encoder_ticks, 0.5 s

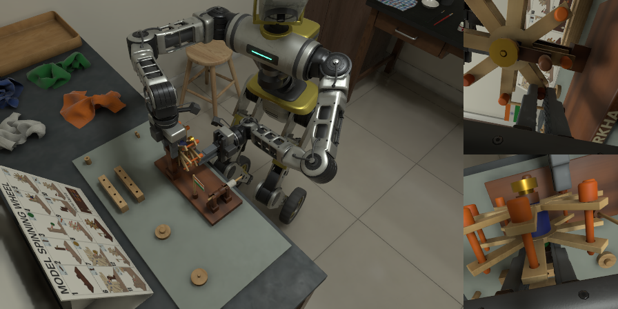R joints 95 17 -84 77 92 -98 73, 501 -52 144, 2 -1 -100, 22 98 0, 25. L joints 65 24 -110 122 -36 -93 12, 443 6 88, 98 -21 1, 1 -1 -100, 10. Torso joints 305. Base. Camera 944 473 938, -52 -36 -77, -59 81 2
3134,2238,1092,2919,3097,929,2876,25,2786,2317,797,3431,1636,985,2181,10,305,0,0,2048

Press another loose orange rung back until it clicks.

3133,2236,1092,2917,3099,927,2873,0,2783,2320,804,3430,1638,992,2177,0,305,0,0,2048
